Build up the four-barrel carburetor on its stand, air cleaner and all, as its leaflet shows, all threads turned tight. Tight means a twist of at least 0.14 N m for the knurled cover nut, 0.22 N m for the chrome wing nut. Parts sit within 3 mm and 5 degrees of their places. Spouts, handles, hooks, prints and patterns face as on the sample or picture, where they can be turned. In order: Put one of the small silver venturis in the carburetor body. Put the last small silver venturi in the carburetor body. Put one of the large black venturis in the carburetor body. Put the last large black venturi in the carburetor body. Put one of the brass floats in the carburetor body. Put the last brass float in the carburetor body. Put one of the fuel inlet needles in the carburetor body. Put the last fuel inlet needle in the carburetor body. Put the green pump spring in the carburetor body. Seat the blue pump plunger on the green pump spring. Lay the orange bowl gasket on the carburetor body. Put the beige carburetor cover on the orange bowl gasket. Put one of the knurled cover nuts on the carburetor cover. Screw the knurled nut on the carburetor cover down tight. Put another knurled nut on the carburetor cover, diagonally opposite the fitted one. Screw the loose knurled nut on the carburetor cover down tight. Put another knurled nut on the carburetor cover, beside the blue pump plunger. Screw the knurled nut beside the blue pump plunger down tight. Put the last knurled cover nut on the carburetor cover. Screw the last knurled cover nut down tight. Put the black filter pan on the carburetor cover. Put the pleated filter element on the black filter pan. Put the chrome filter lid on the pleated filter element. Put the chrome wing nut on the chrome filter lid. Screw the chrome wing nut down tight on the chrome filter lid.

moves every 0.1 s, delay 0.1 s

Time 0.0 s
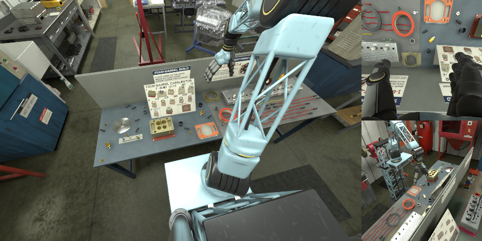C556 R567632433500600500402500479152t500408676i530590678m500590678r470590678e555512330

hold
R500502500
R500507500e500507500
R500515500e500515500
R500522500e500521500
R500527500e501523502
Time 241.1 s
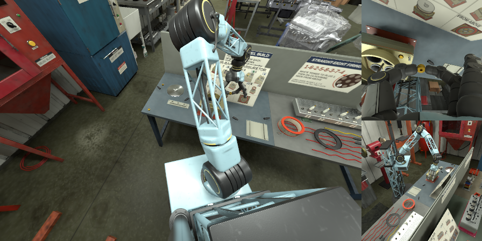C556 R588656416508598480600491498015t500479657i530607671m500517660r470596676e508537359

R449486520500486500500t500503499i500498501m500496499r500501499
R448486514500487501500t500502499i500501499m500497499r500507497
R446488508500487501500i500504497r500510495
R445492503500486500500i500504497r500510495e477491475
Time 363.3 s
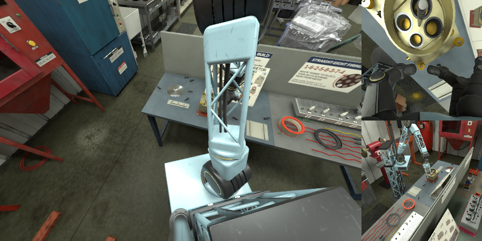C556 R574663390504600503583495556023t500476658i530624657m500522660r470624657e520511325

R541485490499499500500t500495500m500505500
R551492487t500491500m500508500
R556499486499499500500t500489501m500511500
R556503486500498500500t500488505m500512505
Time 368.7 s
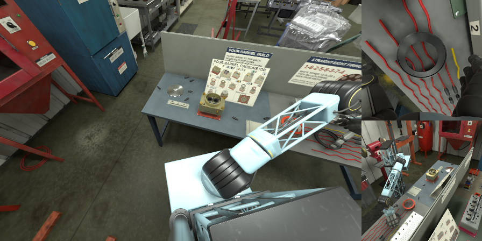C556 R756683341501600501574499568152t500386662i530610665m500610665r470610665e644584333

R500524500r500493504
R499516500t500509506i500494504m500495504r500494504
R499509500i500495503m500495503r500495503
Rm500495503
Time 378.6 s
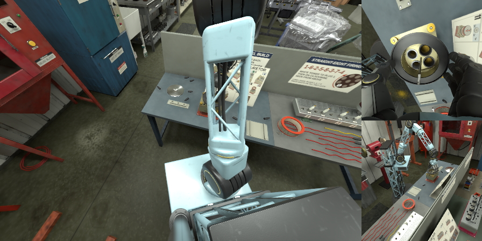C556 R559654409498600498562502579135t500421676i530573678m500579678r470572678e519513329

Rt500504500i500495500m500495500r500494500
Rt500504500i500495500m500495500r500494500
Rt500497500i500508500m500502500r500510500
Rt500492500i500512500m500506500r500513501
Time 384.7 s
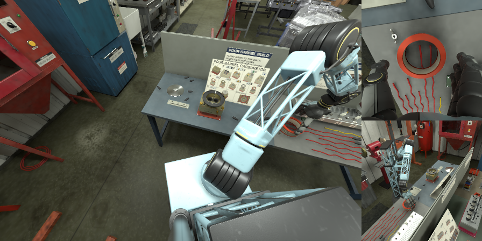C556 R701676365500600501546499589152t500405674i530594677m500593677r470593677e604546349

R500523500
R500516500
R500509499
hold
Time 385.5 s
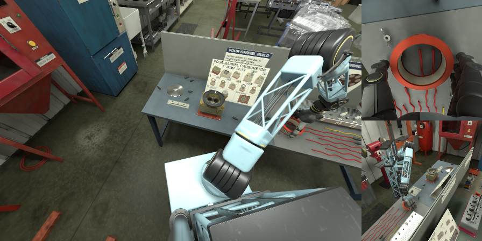C556 R701687365500600501546499589152t500407675i530591678m500591678r470592677e608551351

Ri500495500m500496500r500495501
Rt500504500i500496500m500495500r500495500
Rt500498500i500495500m500499500r500495500
Ri500496500
Ri500496500m500501501r500496500
Ri500496500r500496500
Ri500496500r500496500
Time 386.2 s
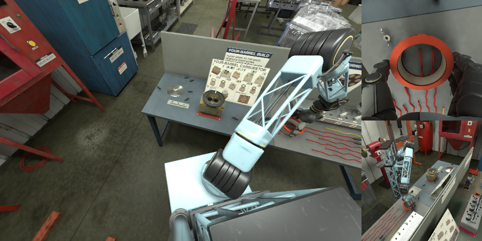C556 R701687365500600501546499589152t500411676i530579678m500587678r470581678e608551351

Ri500496500r500496500
Rt500502500i500501500r500501500
Rt500505501i500499500m500499500r500500501
Rt500509503i500498501m500497501r500499501
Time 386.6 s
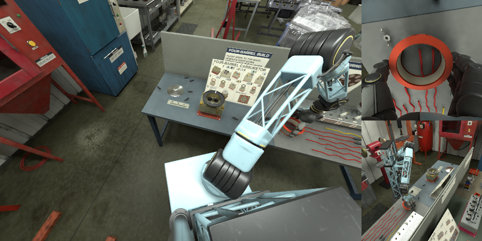C556 R701687365500600501546499589151t500412676i530578678m500587678r470580678e608551351

Rt500509503i500495501m500496501r500495501
Ri500494501
Rt500508502i500493501m500496501r500494501
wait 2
R500493500
R499484500
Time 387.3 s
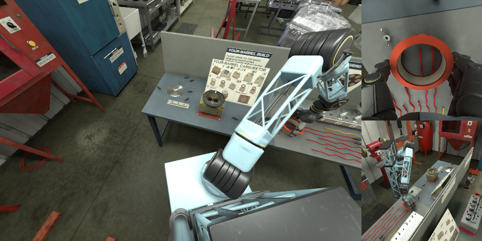C556 R701687365500600501546499589148t500414676i530577678m500585679r470579678e608551351

R496472501e487486497
R490463502e480480496
R478458507e471473495
R466459510e464469494
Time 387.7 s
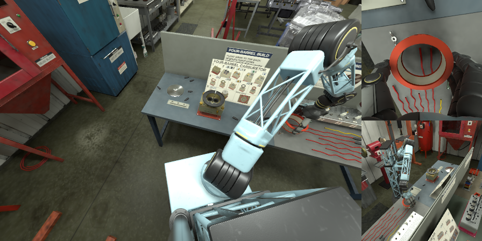C556 R699675366501600501546499589148t500414676i530577678m500585679r470579678e603545350

R457464512e459469494
R452470514e457471493
R449475515e457474492
R447478515e458475491
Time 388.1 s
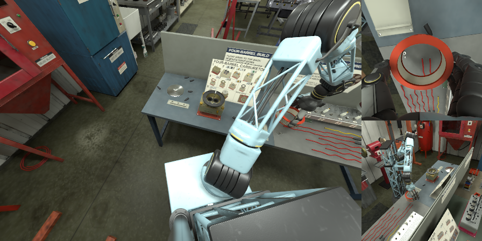C556 R681661371501600502546498589148t500414676i530577678m500585679r470579678e587532347

R447480515e459477489
R446481516e460478488
R446481516
R447480516
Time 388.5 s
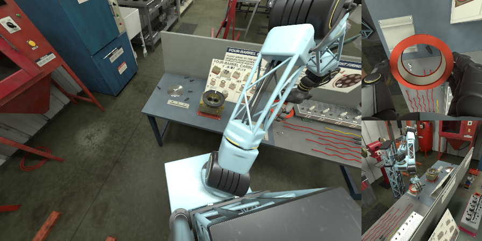C556 R660653378501600501546498589148t500414676i530577678m500585679r470579678e570523342

R447480515
R447481515
R447481515
R447481516
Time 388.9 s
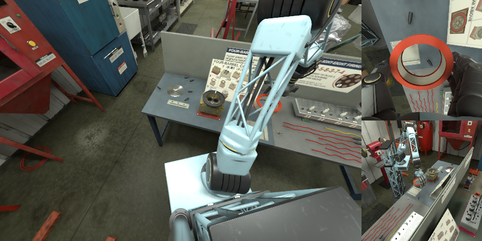C556 R638645384501600501546498589148t500414676i530577678m500585679r470579678e555514334

R447480515
R447480515e474489477
R447481515
R446481516
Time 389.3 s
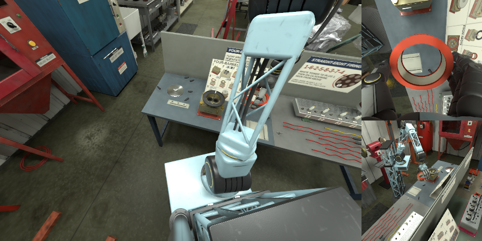C556 R616637390501600501546498589148t500414676i530577678m500585679r470579678e544509324

R447481516
R447480515
R447481515
R447481515
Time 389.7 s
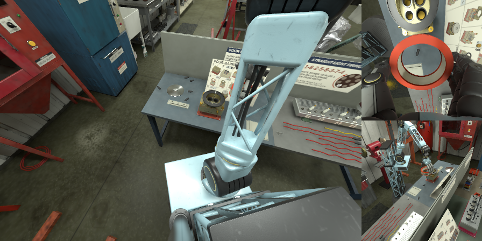C556 R592629398501600501547498588148t500414676i530577678m500585679r470579678e536504311

R446484515
R446488516
R447500516
R451514515
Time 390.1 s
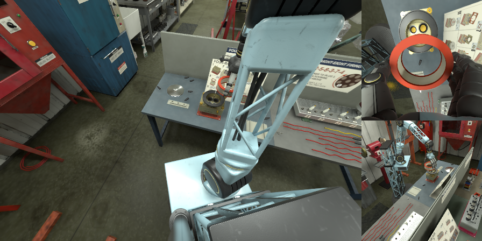C556 R573624404501600501547498588148t500414676i530577678m500585679r470579678e534503307

R463531511
R476540507
R489540502e485509524
R497533500e489508520
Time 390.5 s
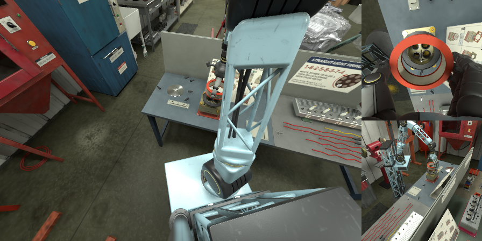C556 R559637408501600501546499589148t500414676i530577678m500585679r470579678e528505313

R500522499e494506514
R501514499e499504508
hold
R500501500500501500500
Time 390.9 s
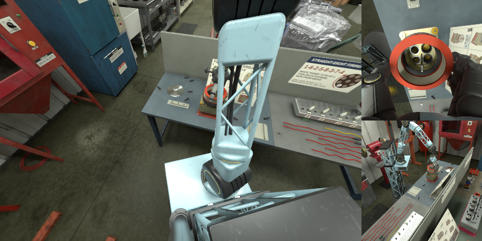C556 R559645408500600501546499589148t500414676i530577678m500585679r470579678e525508319

hold
hold
R501500500
R501502499t500506502m500498501r500496501
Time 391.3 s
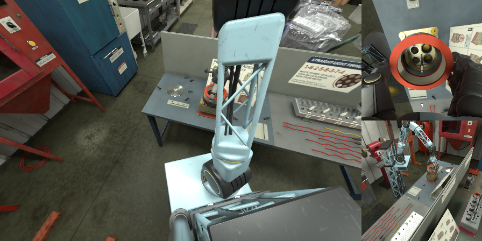C556 R559645408501600501547499588148t500414676i530577678m500585679r470579678e525508320

R501504499
R501506500501500500500
R501506500t500505502
R501506499
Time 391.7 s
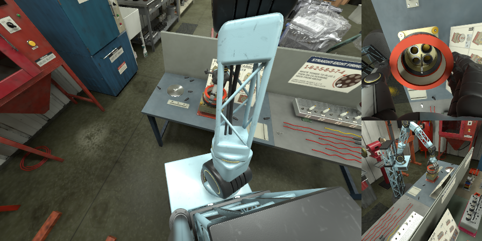C556 R559648408501600502547498588148t500413676i530577678m500585679r470579678e525509321

R500505499
R500505500i500495501r500497500
Rm500499500
hold
